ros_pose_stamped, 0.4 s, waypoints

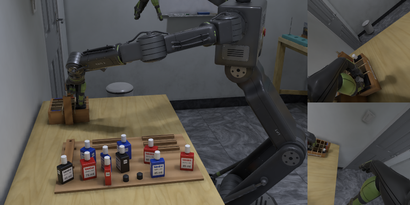R 424 52 386, 0 0 -100, 100 0 0, 96, tips 15 -12 123, 21 106 124, 4 106 125, -13 107 122, -28 104 102. L 591 391 84, 4 0 -100, -60 80 -3, 7, tips 15 -34 124, 24 -56 126, 5 -57 126, -10 -43 56, -22 -41 51. Base. Camera -165 1526 611, 33 -87 -37, -93 -36 0
right_pose: {position: {x: 0.4238, y: 0.0517, z: 0.3857}, orientation: {x: 0.707, y: 0.707, z: -0.001, w: 0.000}}
right_gripper: {position: 0.0960}
right_thumb: {thumb_x: 0.0150, thumb_y: -0.0120, thumb_z: 0.1231}
right_index: {index_x: 0.0211, index_y: 0.1057, index_z: 0.1242}
right_middle: {middle_x: 0.0040, middle_y: 0.1063, middle_z: 0.1253}
right_ring: {ring_x: -0.0125, ring_y: 0.1067, ring_z: 0.1216}
right_little: {little_x: -0.0281, little_y: 0.1044, little_z: 0.1022}
left_pose: {position: {x: 0.5913, y: 0.3906, z: 0.0845}, orientation: {x: -0.316, y: 0.949, z: -0.009, w: 0.018}}
left_gripper: {position: 0.0074}
left_thumb: {thumb_x: 0.0148, thumb_y: -0.0343, thumb_z: 0.1245}
left_index: {index_x: 0.0241, index_y: -0.0559, index_z: 0.1256}
left_middle: {middle_x: 0.0054, middle_y: -0.0574, middle_z: 0.1258}
left_ring: {ring_x: -0.0100, ring_y: -0.0430, ring_z: 0.0559}
left_little: {little_x: -0.0218, little_y: -0.0413, little_z: 0.0508}
base: {forward: 0.0000, left: 0.0000, turn_left: 0.000}

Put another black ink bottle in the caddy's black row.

right_pose: {position: {x: 0.4240, y: 0.0518, z: 0.3856}, orientation: {x: 0.707, y: 0.707, z: -0.001, w: 0.000}}
right_thumb: {thumb_x: 0.0149, thumb_y: -0.0120, thumb_z: 0.1231}
left_pose: {position: {x: 0.5906, y: 0.3911, z: 0.0827}, orientation: {x: -0.315, y: 0.949, z: -0.008, w: 0.018}}
left_gripper: {position: 0.0226}
left_thumb: {thumb_x: 0.0148, thumb_y: -0.0276, thumb_z: 0.1247}
left_index: {index_x: 0.0242, index_y: -0.0656, index_z: 0.1255}
left_middle: {middle_x: 0.0054, middle_y: -0.0664, middle_z: 0.1259}
left_ring: {ring_x: -0.0100, ring_y: -0.0410, ring_z: 0.0599}
left_little: {little_x: -0.0218, little_y: -0.0403, little_z: 0.0538}
base: {forward: 0.0001, left: -0.0001, turn_left: 0.000}
